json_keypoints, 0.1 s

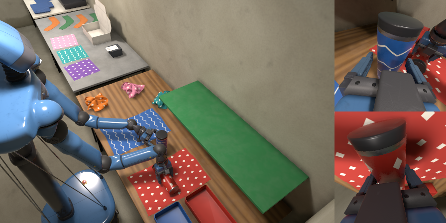R 529 -438 33, 0 -31 -95, 100 -1 0, 75. L 610 -237 105, 50 -81 -30, -85 -53 0, 94. Base. Camera 139 -1033 1348, 38 58 -72, 85 -53 2
{"right": {"points": [528.9, -401.3, 146.8, 481.0, -438.1, 32.6, 576.4, -438.6, 32.7]}, "left": {"points": [549.3, -139.7, 141.5, 561.0, -266.9, 104.9, 658.0, -207.0, 105.2]}, "base": [0.0, 0.0, 0.000]}

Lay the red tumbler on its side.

{"right": {"points": [529.1, -401.5, 141.5, 483.8, -438.2, 27.4, 573.9, -438.7, 27.3]}, "left": {"points": [556.1, -150.7, 137.0, 567.7, -277.8, 100.2, 664.7, -217.9, 100.5]}, "base": [0.1, 0.0, 0.000]}
